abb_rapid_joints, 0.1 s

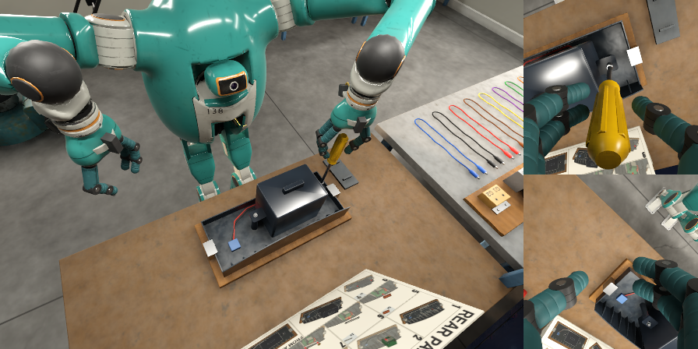R joints 111 96 -84 122 115 -93 -85, 337 -316 295, 0 0 -100, -70 72 0, 40, tips 0 -29 145, 12 28 147, -12 28 146. L joints 112 59 -87 97 -68 87 127, 455 146 268, 0 0 -100, 39 92 0, 38, tips 0 28 146, 12 -27 146, -12 -28 147. Torso joints 486. Base. Camera 704 -227 742, -46 31 -83, 47 88 6
T_ROB_R: MoveAbsJ [111.2,96.1,-83.6,121.7,115.2,-93.5,-85.2], vmax, fine, tool0;
T_ROB_R: g_MoveTo 40.3;
T_ROB_R: Set_thumb [0.0,-29.4,145.1];
T_ROB_R: Set_index [11.5,28.1,146.7];
T_ROB_R: Set_middle [-11.5,28.0,146.5];
T_ROB_L: MoveAbsJ [112.4,58.9,-87.3,97.2,-68.1,86.7,126.6], vmax, fine, tool0;
T_ROB_L: g_MoveTo 38.4;
T_ROB_L: Set_thumb [0.0,28.3,145.6];
T_ROB_L: Set_index [11.5,-26.8,146.4];
T_ROB_L: Set_middle [-11.5,-27.6,146.9];
Set_torso [486.3];
Set_base [0.0,0.0,0.0];

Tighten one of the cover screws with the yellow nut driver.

T_ROB_R: g_MoveTo 40.2;
T_ROB_R: Set_thumb [0.0,-29.5,145.1];
T_ROB_R: Set_index [11.5,27.6,146.6];
T_ROB_R: Set_middle [-11.5,28.4,146.4];
T_ROB_L: MoveAbsJ [112.4,59.3,-87.3,97.8,-68.3,86.3,126.9], vmax, fine, tool0;
T_ROB_L: g_MoveTo 26.6;
T_ROB_L: Set_thumb [0.0,22.4,144.6];
T_ROB_L: Set_index [11.5,-22.8,145.9];
T_ROB_L: Set_middle [-11.5,-22.7,145.9];
Set_base [0.0,-0.1,0.0];
